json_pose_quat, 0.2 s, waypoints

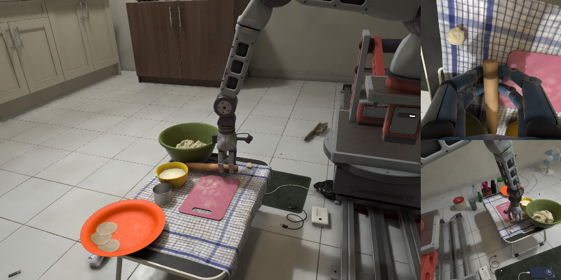R 435 -551 281, 0 1 -100, 98 19 0, 21, tips 19 -18 146, 18 19 146, -18 19 146, -18 -18 146. Camera 1347 -221 879, -82 -36 -44, -38 92 -5
{"arm": {"position": [0.435, -0.551, 0.281], "rotation": [0.003, -0.635, -0.773, -0.003], "gripper": 0.021, "thumb": [0.019, -0.018, 0.146], "index": [0.018, 0.019, 0.146], "middle": [-0.018, 0.019, 0.146], "ring": [-0.018, -0.018, 0.146]}}

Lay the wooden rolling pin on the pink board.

{"arm": {"position": [0.439, -0.496, 0.303], "gripper": 0.007, "thumb": [0.019, -0.003, 0.139], "index": [0.018, -0.004, 0.136], "middle": [-0.018, -0.005, 0.136], "ring": [-0.018, 0.006, 0.136]}}
